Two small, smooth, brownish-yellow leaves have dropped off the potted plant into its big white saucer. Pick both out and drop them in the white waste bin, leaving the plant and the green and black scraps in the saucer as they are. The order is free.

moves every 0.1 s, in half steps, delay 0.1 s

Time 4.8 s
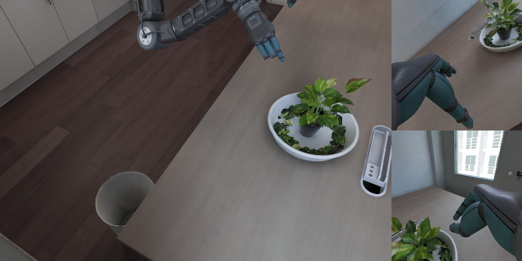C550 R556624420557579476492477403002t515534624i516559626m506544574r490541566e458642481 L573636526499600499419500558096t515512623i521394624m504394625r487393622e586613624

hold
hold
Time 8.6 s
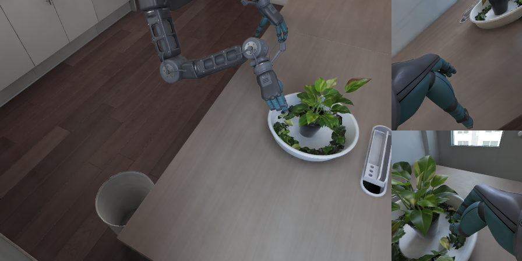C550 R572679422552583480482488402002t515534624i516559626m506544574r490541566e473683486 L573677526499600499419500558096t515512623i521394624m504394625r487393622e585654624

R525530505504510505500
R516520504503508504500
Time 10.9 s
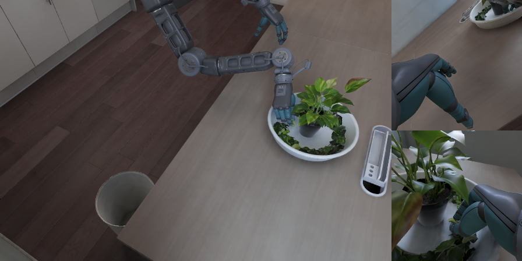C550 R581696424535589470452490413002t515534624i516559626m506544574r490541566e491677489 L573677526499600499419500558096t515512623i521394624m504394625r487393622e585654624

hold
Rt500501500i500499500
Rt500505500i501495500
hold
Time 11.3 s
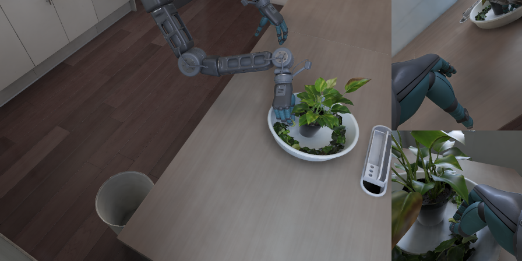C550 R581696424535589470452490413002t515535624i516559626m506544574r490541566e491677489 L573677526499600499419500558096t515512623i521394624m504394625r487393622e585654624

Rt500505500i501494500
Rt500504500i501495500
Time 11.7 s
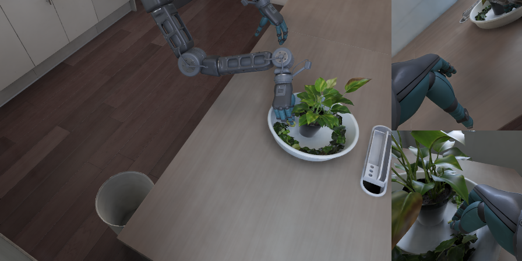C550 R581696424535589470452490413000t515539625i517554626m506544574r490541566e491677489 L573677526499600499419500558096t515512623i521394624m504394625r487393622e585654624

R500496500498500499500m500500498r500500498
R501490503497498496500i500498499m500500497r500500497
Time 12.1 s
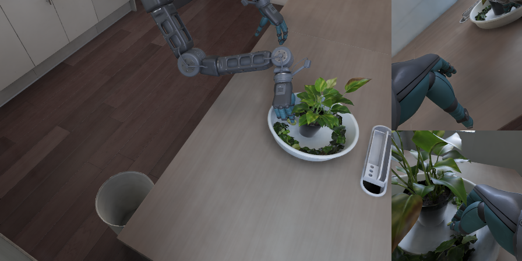C550 R581695424537588470453490413000t515537625i517550625m506544572r490541564e491678489 L573677526499600499419500558096t515512623i521394624m504394625r487393622e585654624

R496482500498490495500
R496482500498486495500
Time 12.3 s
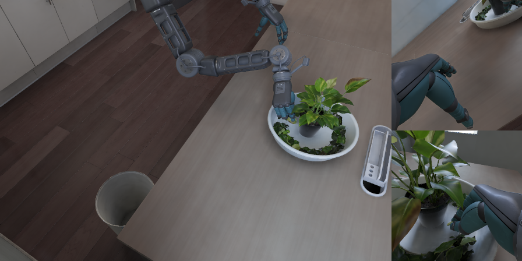C550 R580693424539587470455490411000t515537625i517550625m506544571r490541563e489678489 L573677526499600499419500558096t515512623i521394624m504394625r487393622e585654624

R491478500498482495500
R488472498498480495500
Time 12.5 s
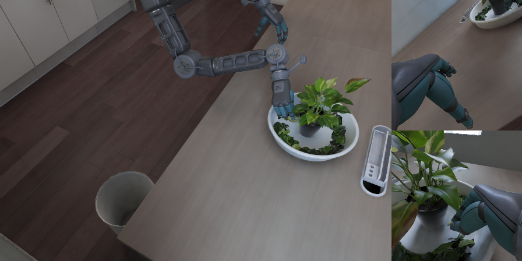C550 R580691424543586472460490409000t515537625i517550625m506544571r490541563e487679488 L573677526499600499419500558096t515512623i521394624m504394625r487393622e585654624

R481466494498478495500
R473460494497476496500
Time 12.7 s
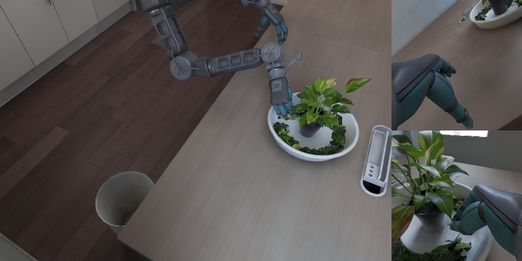C550 R579688424546585475467490406000t515537625i517550625m506544571r490541563e483680487 L573677526499600499419500558096t515512623i521394624m504394625r487393622e585654624

R467456493496476495500
R463452493492478493500
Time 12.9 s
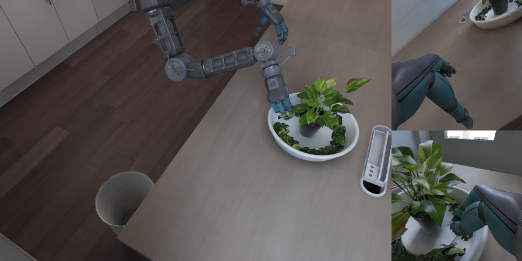C550 R576683424550584479476490403000t515537625i517550625m506544571r490541563e478681485 L573677526499600499419500558096t515512623i521394624m504394625r487393622e585654624

R469462494494486494500
hold
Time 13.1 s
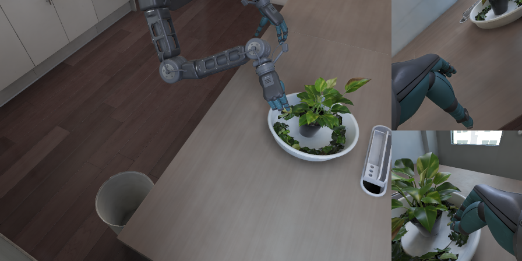C550 R572678423553582480483487402000t515537625i517550625m506544571r490541563e473682483 L573677526499600499419500558096t515512623i521394624m504394625r487393622e585654624

hold
R504500502
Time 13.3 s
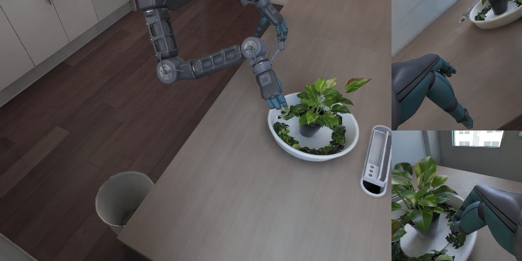C550 R571677423554582480484487402000t515537625i517550625m506544571r490541563e470682482 L573677526499600499419500558096t515512623i521394624m504394625r487393622e585654624

hold
R494496499498498499500e490498492
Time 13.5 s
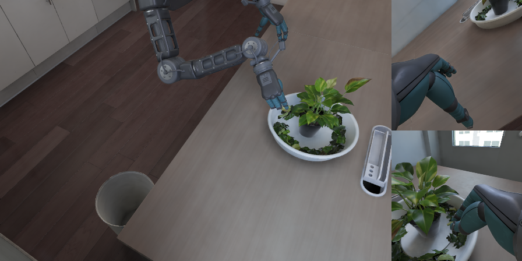C550 R571677423554582480484487402000t515537625i517550625m506544571r490541563e471682482 L573677526499600499419500558096t515512623i521394624m504394625r487393622e585654624

R479484493494496499500e475498486
R461472488491494500500e460498485
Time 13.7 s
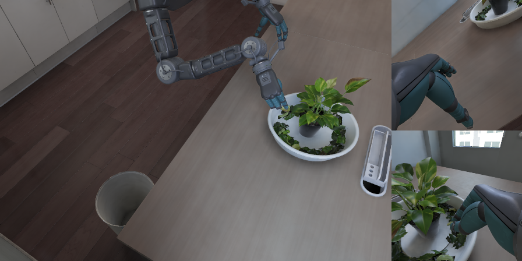C550 R570676423554582480485486402000t515537625i517550625m506544571r490541563e470682482 L573677526499600499419500558096t515512623i521394624m504394625r487393622e585654624

R442466481491494500500e445496483
R427468475490494501500
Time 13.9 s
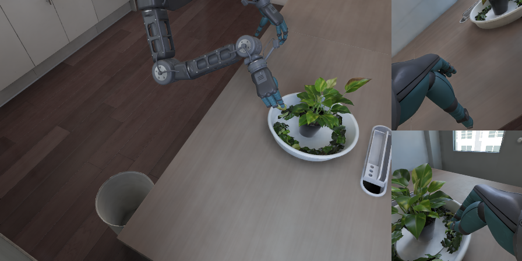C550 R565673421555581478487483402000t515537625i517550625m506544571r490541563e466681480 L573677526499600499419500558096t515512623i521394624m504394625r487393622e585654624

R412476469489496503500
R402486466491500504500
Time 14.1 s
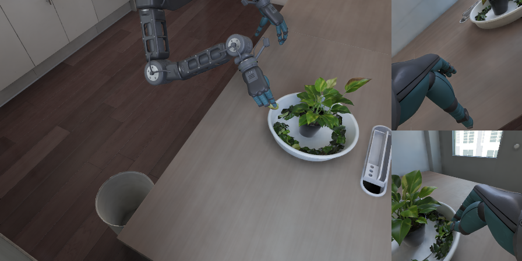C550 R556670418555580476489479403000t515537625i517550625m506544571r490541563e458681479 L573677526499600499419500558096t515512623i521394624m504394625r487393622e585654624

R398500466494504506500
R398510466498506508500e417492505
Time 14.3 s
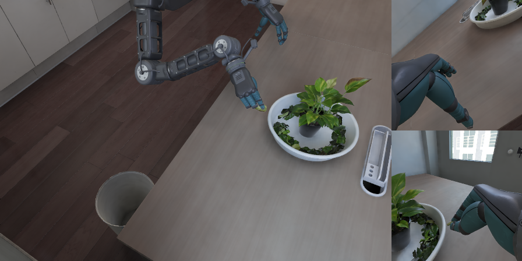C550 R545668415553580474489476404000t515537625i517550625m506544571r490541563e449681478 L573677526499600499419500558096t515512623i521394624m504394625r487393622e585654624

R398514466500508509500e421492511
R398512466500508509500e426492518
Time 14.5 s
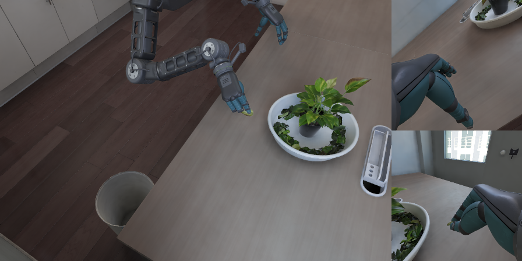C550 R534670411550582472487475404000t515537625i517550625m506544571r490541563e440680479 L573677526499600499419500558096t515512623i521394624m504394625r487393622e585654624

R397514471500508509500e428494527
R395516474498508508500e431496533
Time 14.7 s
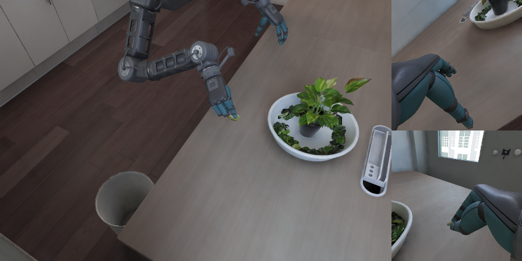C550 R522671408547583471485475404000t515537625i517550625m506544571r490541563e432679481 L573677526499600499419500558096t515512623i521394624m504394625r487393622e585654624

R395516479498508508500e435496539
R393514482500508509500e439496544
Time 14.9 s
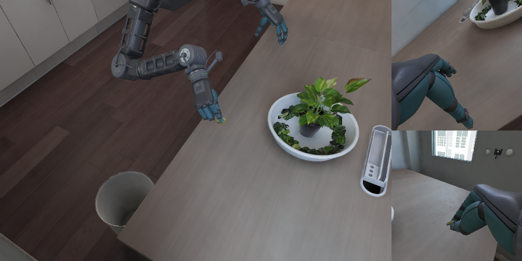C550 R511673405544584469483474405000t515537625i517550625m506544571r490541563e424679485 L573677526499600499419500558096t515512623i521394624m504394625r487393622e585654624

R394514485500508509500e442496548
R395518488498508508500e446496552
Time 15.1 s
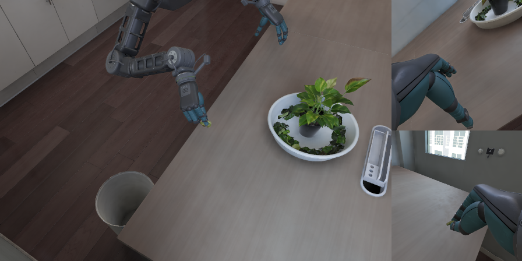C550 R499675403540586468482473405000t515537625i517550625m506544571r490541563e418678490 L573677526499600499419500558096t515512623i521394624m504394625r487393622e585654624

R397528491498508508500e449496559
R400542495500508509500e456496563
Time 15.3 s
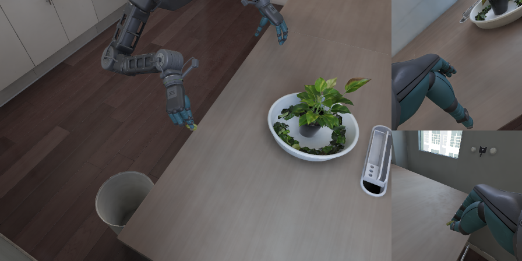C550 R487677402537587466480472406000t515537625i517549625m506544571r490541563e412678496 L573677526499600499419500558096t515512623i521394624m504394625r487393622e585654624

R406556496500510509500e464498565
R414568498498510508500e471500564
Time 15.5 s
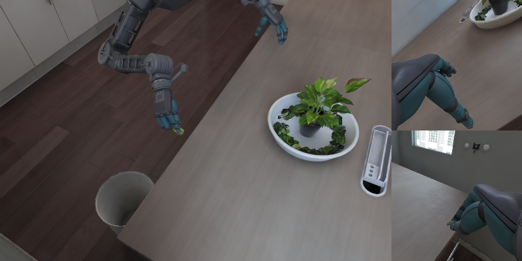C550 R476682402533588465478471407000t515537625i517549625m506544571r490541563e407677503 L573677526499600499419500558096t515512623i521394624m504394625r487393622e585654624

R424576501497510510500e480502562
R430582502499508511500
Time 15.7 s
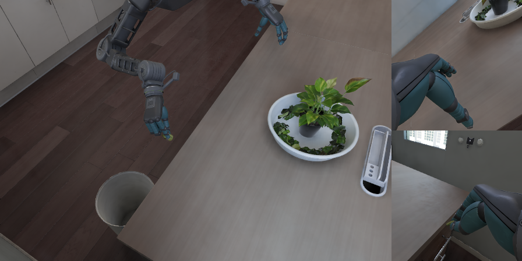C550 R467690402529588463475470408000t515537625i517549625m506544571r490541563e404677510 L573677526499600499419500558096t515512623i521394624m504394625r487393622e585654624

R436588504500508509500
R441592504500508509500
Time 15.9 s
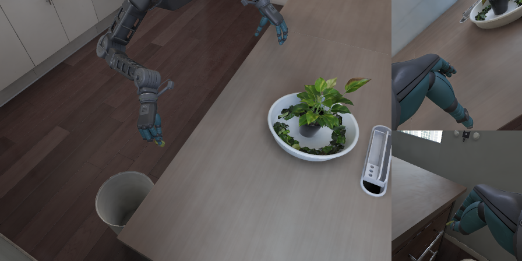C550 R459699403524589462474468409000t515537625i517549625m506544571r490541563e402677516 L573677526499600499419500558096t515512623i521394624m504394625r487393622e585654624

R444596506498508508500e508512543
R446598507498508508500e514514537
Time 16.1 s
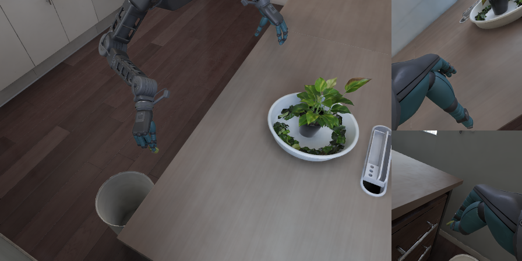C550 R453709403520590461472467410000t515537625i517549625m506544571r490541563e403679521 L573677526499600499419500558096t515512623i521394624m504394625r487393622e585654624

R449598506498510508500e523518533
R453598506498508508500e516512520
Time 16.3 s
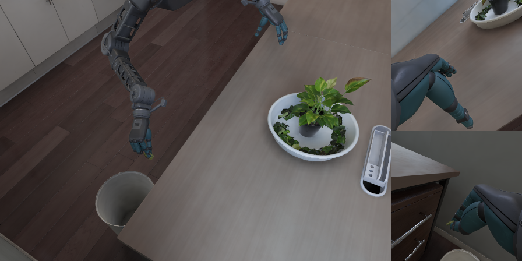C550 R447720404516590460471466411000t515537625i517549625m506544571r490541563e404680526 L573677526499600499419500558096t515512623i521394624m504394625r487393622e585654624

R455598507501508507500e509506509
R450598507500508509500e506506501
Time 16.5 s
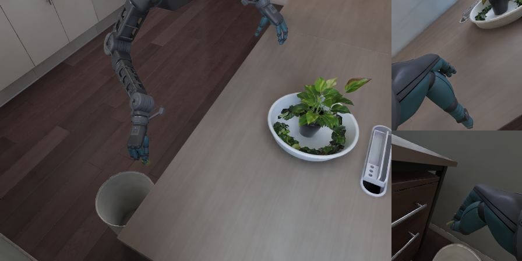C550 R442731405512591459469465412000t515537625i517549625m506544571r490541563e406681528 L573677526499600499419500558096t515512623i521394624m504394625r487393622e585654624

R451598505498508508500e509506496
R453600506498508508500e518512492
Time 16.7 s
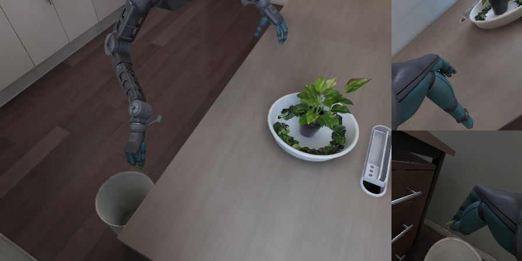C550 R436741406508591459468463413000t515537625i517549625m506544571r490541563e407682528 L573677526499600499419500558096t515512623i521394624m504394625r487393622e585654624

R453598506498508508500e525516488
R455600507501508507500e528518483
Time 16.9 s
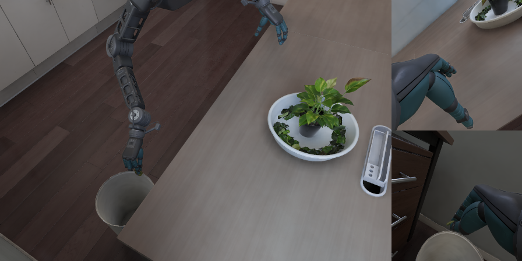C550 R431752407504591458466462414000t515537625i517549625m506544571r490541563e408683527 L573677526499600499419500558096t515512623i521394624m504394625r487393622e585654624

R451598505500508509500e538522480
R451598505498510508500e542522470
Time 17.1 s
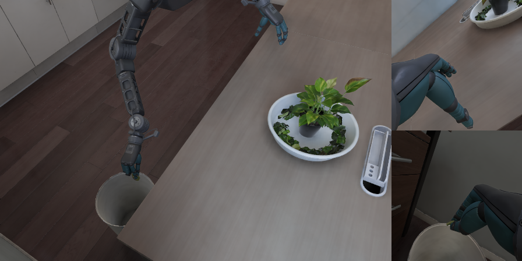C550 R426763407501591458465461415000t515537625i517549625m506544571r490541563e411685526 L573677526499600499419500558096t515512623i521394624m504394625r487393622e585654624

R454596509499508506500e540518460
R458590506501508507500e539512451
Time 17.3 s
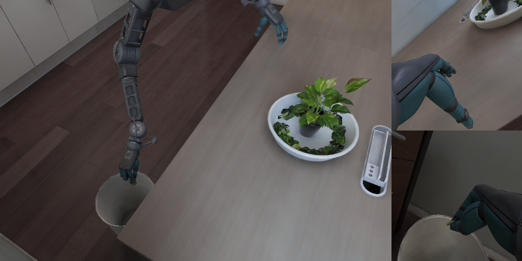C550 R421774408497590457463459416000t515537625i517549625m506544571r490541563e416687523 L573677526499600499419500558096t515512623i521394624m504394625r487393622e585654624

R462580506501508507500
R470568504499506506500
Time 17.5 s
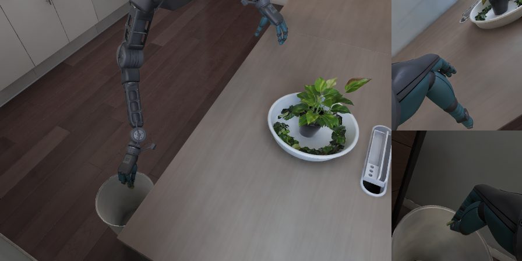C550 R417783409494590458462459417000t515537625i517549625m506544571r490541563e420689517 L573677526499600499419500558096t515512623i521394624m504394625r487393622e585654624

R475554504500504504500
R480538503500504504500
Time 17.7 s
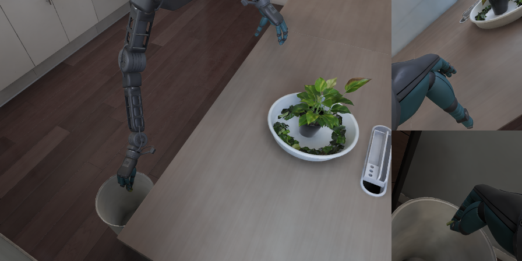C550 R413790410491590457462457418000t515537625i517549625m506544571r490541563e424689510 L573677526499600499419500558096t515512623i521394624m504394625r487393622e585654624

R487518502
hold
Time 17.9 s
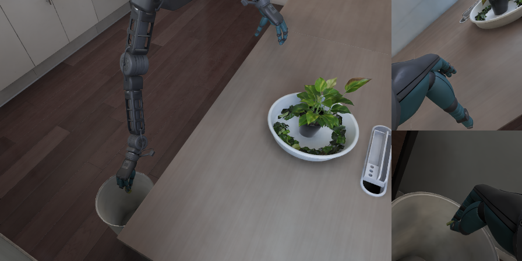C550 R411793410489590457462457418000t515537625i517549625m506544571r490541563e427689504 L573677526499600499419500558096t515512623i521394624m504394625r487393622e585654624

R499502502
hold
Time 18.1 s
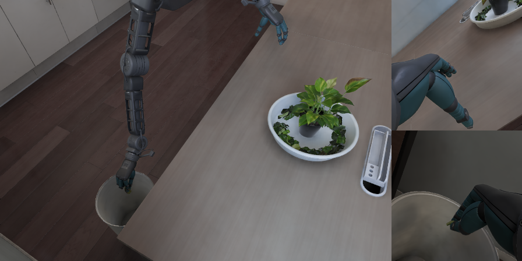C550 R411793410489590457462457418000t515537625i517549625m506544571r490541563e427689503 L573677526499600499419500558096t515512623i521394624m504394625r487393622e585654624

hold
Rt501503499m500500499r500500499
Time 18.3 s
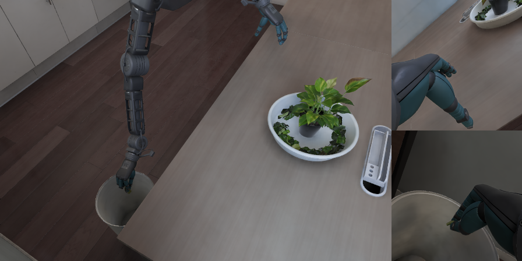C550 R411793410489590457462457418000t515537625i517549625m506544571r490541563e428689503 L573677526499600499419500558096t515512623i521394624m504394625r487393622e585654624

Rt500501500m500500499r500500499
Rt500499500m500500501r500500501
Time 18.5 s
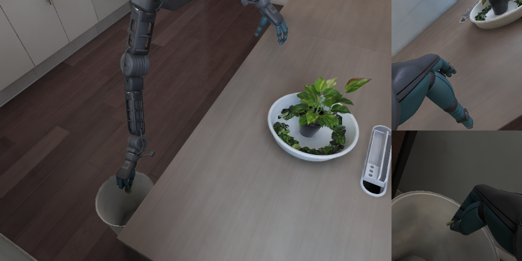C550 R411793410489590457462457418000t515537625i517549625m506544571r490541563e428689503 L573677526499600499419500558096t515512623i521394624m504394625r487393622e585654624

Rt500497500i499504501m500500501r500500501
Rt500495500i499507502
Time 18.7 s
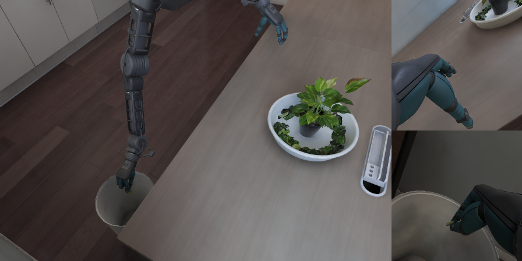C550 R411793410489590458462457418000t514535625i517549625m506544571r490541563e428689503 L573677526499600499419500558096t515512623i521394624m504394625r487393622e585654624

Rt500490499i497521502m500500501r500500501
Rt501493499i498515500m500500502r500500502
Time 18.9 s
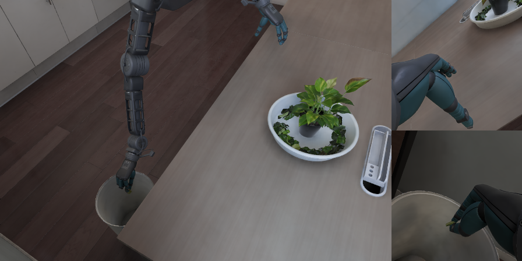C550 R411793410489590458462457418001t514532625i517552626m506544571r490541563e428689503 L573677526499600499419500558096t515512623i521394624m504394625r487393622e585654624

Rt501500500i499507499m500500502
Rt500504500i500499499
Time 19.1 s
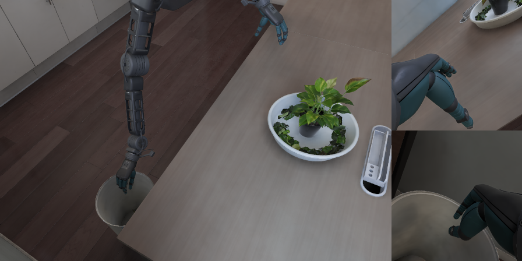C550 R411793410489590458462457418012t515527624i515564626m506544573r490541565e428689503 L573677526499600499419500558096t515512623i521394624m504394625r487393622e585654624

Rt500504500m500500501r500500501
hold
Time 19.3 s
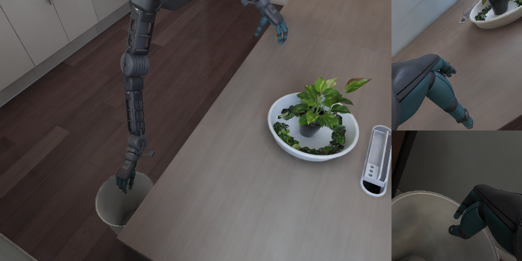C550 R411793410489590458462457418008t515530624i515563626m506544574r490541565e428689503 L573677526499600499419500558096t515512623i521394624m504394625r487393622e585654624

hold
hold
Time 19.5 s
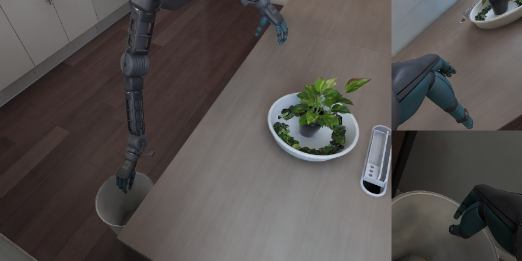C550 R411793410489590458462457418007t515531624i515562626m506544574r490541566e428689503 L573677526499600499419500558096t515512623i521394624m504394625r487393622e585654624

R510480499499498497500t500501500i500499500
R520458497497494496500t500502499i500497499m500500499r500500499
